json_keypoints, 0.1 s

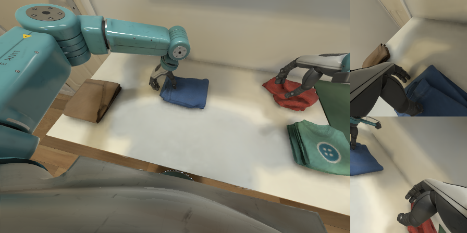R 509 -280 162, 0 0 -100, 97 26 0, 42, tips 15 19 124, 21 75 126, 4 75 125. L 544 136 31, 0 -23 -97, 0 -97 23, 70, tips 15 -5 124, 21 -89 125, 4 -89 125. Base. Head 12 62. Camera 179 13 451, 46 10 -88, 21 -98 0
{"right": {"points": [509.3, -279.9, 281.5, 479.5, -288.0, 161.5, 539.2, -271.9, 161.6], "thumb": [15.3, 18.6, 124.4], "index": [21.1, 75.4, 125.6], "middle": [4.0, 75.5, 125.2]}, "left": {"points": [544.2, 164.1, 147.6, 544.4, 92.5, 41.3, 544.2, 179.9, 20.4], "thumb": [15.3, -4.5, 124.3], "index": [21.2, -89.3, 125.3], "middle": [4.2, -89.4, 124.9]}, "base": [0.0, 0.0, 0.000], "head": [0.210, 1.082]}

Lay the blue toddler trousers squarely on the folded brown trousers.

{"right": {"points": [509.2, -279.9, 281.5, 479.5, -287.9, 161.5, 539.1, -271.9, 161.5], "thumb": [15.3, 18.7, 124.4], "index": [21.1, 75.9, 125.2], "middle": [4.0, 76.1, 125.1]}, "left": {"points": [543.4, 162.2, 141.6, 543.8, 92.2, 34.3, 543.7, 179.8, 14.7], "thumb": [15.4, -5.3, 124.3], "index": [21.1, -89.5, 125.3], "middle": [4.3, -89.6, 124.9]}, "base": [0.0, -0.1, 0.000]}
